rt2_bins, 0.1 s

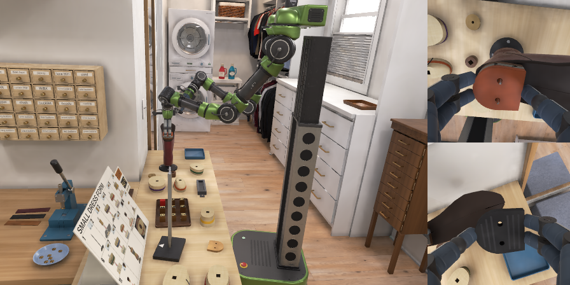R 620 -183 316, 51 4 -86, -6 -100 -8, 52, tips 0 -34 144, 12 35 146, -12 35 146. L 640 26 231, 0 1 -100, 20 -98 -1, 52, tips 0 35 145, 12 -35 146, -12 -35 146. Base. Camera 254 1651 770, 7 -94 -33, -99 -9 5

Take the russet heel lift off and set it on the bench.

0 128 128 128 128 128 128 181 128 128 128 128 128 128 128 128 128 128 128 130 128 128 128 179 128 128 128 128 128 128 128 128 128 128 128 128
